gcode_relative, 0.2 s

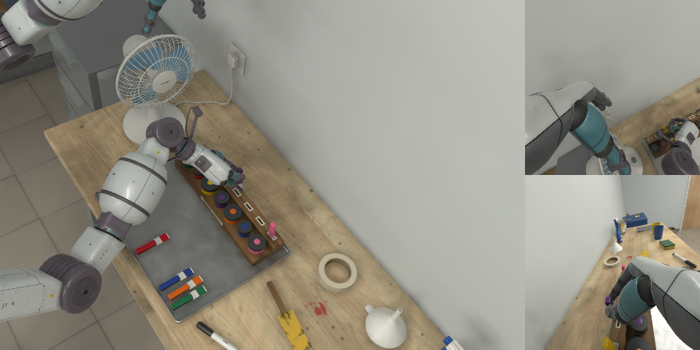R 897 -111 151, 70 -4 -72, -7 -100 -2, 3, tips 21 41 154, 24 72 155, 9 56 82. L 817 92 581, 0 0 -100, -100 0 0, 119, tips 21 14 152, 30 -130 154, 6 -130 154. Base. Camera 283 -814 1371, 44 43 -79, 79 -60 12

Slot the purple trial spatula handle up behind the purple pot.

T1 G91 G1 X-0.2 Y-0.7 Z-1.1 A1.1 B1.4 C0.0 S0.0
